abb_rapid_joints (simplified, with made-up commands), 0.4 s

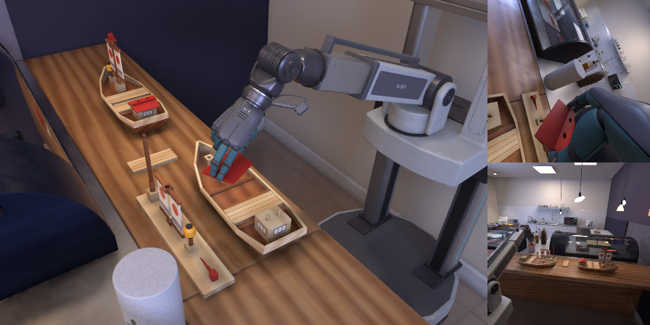R joints -2 111 144 -1 -70 -29, 754 15 246, 14 -31 -94, 91 41 -1, 79, tips 15 0 122, 24 95 122, 7 94 124, -8 28 64, -17 31 56. Torso joints 554. Base. Camera 1161 624 787, -47 -65 -60, -81 59 0
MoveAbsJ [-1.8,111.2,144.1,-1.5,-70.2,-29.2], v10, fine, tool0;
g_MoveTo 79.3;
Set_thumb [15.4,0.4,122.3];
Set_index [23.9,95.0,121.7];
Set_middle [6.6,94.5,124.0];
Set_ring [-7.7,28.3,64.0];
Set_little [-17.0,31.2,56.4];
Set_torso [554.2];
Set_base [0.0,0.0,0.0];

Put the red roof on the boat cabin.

MoveAbsJ [-10.5,108.0,98.1,-19.2,-71.8,-2.5], v500, fine, tool0;
g_MoveTo 64.8;
Set_thumb [16.7,18.5,122.2];
Set_index [22.9,86.9,123.7];
Set_middle [6.8,86.7,124.2];
Set_ring [-7.9,28.6,62.9];
Set_little [-16.6,31.2,57.0];
